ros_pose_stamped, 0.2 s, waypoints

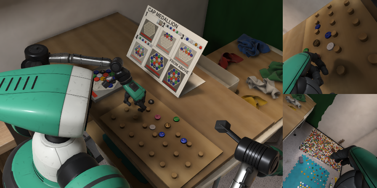R 409 -422 1225, 0 0 -100, 100 0 0, 96, tips 15 -12 123, 21 106 124, 4 106 125, -13 107 122, -28 104 102. L 450 204 896, -1 2 -100, -35 94 3, 24, tips 16 -20 106, 17 -74 108, 7 -44 74, -10 -40 66, -22 -39 60. Base. Camera -70 -586 1914, 41 58 -70, 82 -57 0
right_pose: {position: {x: 0.4093, y: -0.4217, z: 1.2251}, orientation: {x: 0.707, y: 0.707, z: 0.001, w: 0.000}}
right_gripper: {position: 0.0960}
right_thumb: {thumb_x: 0.0149, thumb_y: -0.0120, thumb_z: 0.1231}
right_index: {index_x: 0.0211, index_y: 0.1056, index_z: 0.1242}
right_middle: {middle_x: 0.0039, middle_y: 0.1063, middle_z: 0.1253}
right_ring: {ring_x: -0.0125, ring_y: 0.1067, ring_z: 0.1216}
right_little: {little_x: -0.0282, little_y: 0.1044, little_z: 0.1022}
left_pose: {position: {x: 0.4504, y: 0.2036, z: 0.8957}, orientation: {x: 0.179, y: -0.984, z: -0.013, w: 0.005}}
left_gripper: {position: 0.0236}
left_thumb: {thumb_x: 0.0163, thumb_y: -0.0201, thumb_z: 0.1062}
left_index: {index_x: 0.0168, index_y: -0.0737, index_z: 0.1078}
left_middle: {middle_x: 0.0066, middle_y: -0.0436, middle_z: 0.0737}
left_ring: {ring_x: -0.0101, ring_y: -0.0402, ring_z: 0.0662}
left_little: {little_x: -0.0215, little_y: -0.0390, little_z: 0.0596}
base: {forward: 0.0000, left: 0.0000, turn_left: 0.000}

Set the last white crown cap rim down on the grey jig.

right_pose: {position: {x: 0.4090, y: -0.4223, z: 1.2256}, orientation: {x: 0.707, y: 0.707, z: 0.000, w: 0.000}}
left_pose: {position: {x: 0.4620, y: 0.1135, z: 0.8964}, orientation: {x: 0.171, y: -0.985, z: -0.010, w: 0.002}}
left_gripper: {position: 0.0242}
left_thumb: {thumb_x: 0.0162, thumb_y: -0.0201, thumb_z: 0.1061}
left_index: {index_x: 0.0168, index_y: -0.0738, index_z: 0.1078}
left_middle: {middle_x: 0.0066, middle_y: -0.0437, middle_z: 0.0733}
left_little: {little_x: -0.0212, little_y: -0.0390, little_z: 0.0598}
base: {forward: 0.0002, left: 0.0004, turn_left: -0.001}
